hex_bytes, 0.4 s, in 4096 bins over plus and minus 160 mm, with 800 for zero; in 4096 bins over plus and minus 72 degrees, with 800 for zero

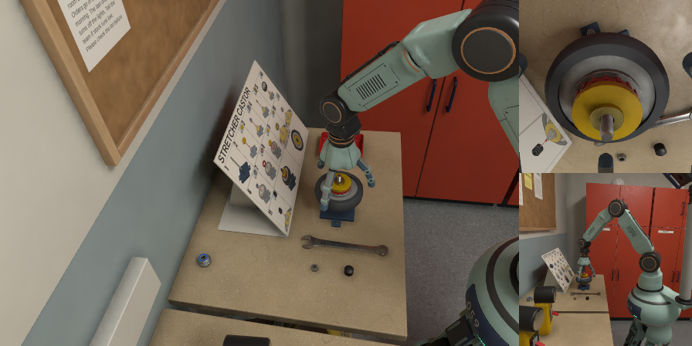R 118 792 716, -1 100 0, 45 0 -89, 142, tips 0 -82 147, 71 41 146, -71 41 147. Base. Camera 886, -8 71 70, 99 11 0

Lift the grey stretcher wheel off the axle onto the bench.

80080690C800800800000800800800800800800800800800800800800
